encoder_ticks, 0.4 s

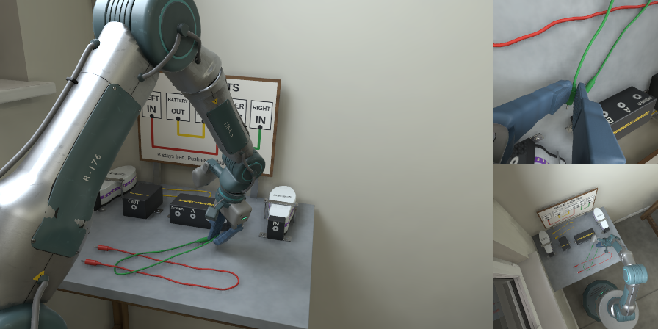R joints 23 33 107 33 39 -10, 573 -139 36, 23 27 -93, 58 73 36, 8. Torso joints 133. Base. Camera -212 -285 521, 94 9 -34, 12 -99 6
2311,2422,3261,2423,2492,1930,8,133,0,0,2048

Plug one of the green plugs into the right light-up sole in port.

2419,2547,3007,2307,2741,1675,4,133,0,0,2048
